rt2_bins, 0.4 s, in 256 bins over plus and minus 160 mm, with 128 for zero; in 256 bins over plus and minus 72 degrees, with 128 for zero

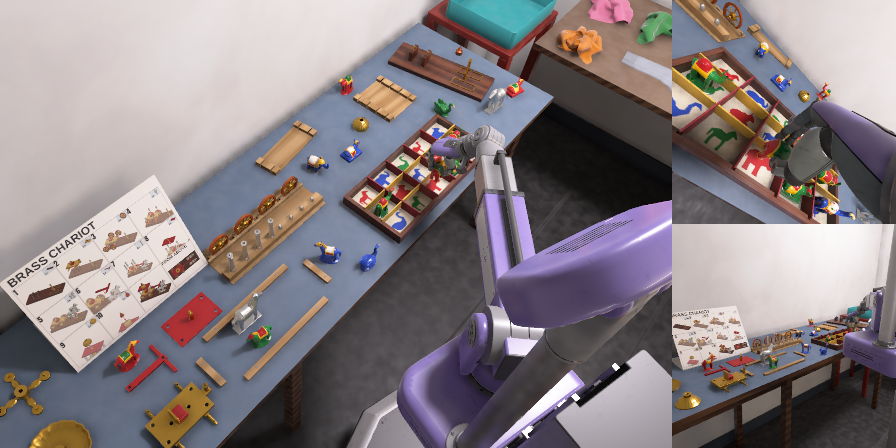R 619 -327 108, 2 -7 -100, 96 29 0, 25, tips 15 27 122, 24 66 123, 6 67 123, -8 29 71, -16 30 62. Base. Camera -113 593 1405, 46 -35 -82, -55 -84 5

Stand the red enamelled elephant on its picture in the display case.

0 128 128 92 128 128 128 227 128 128 128 128 128 128 128 128 128 128 128 128 128 128 128 128 128 128
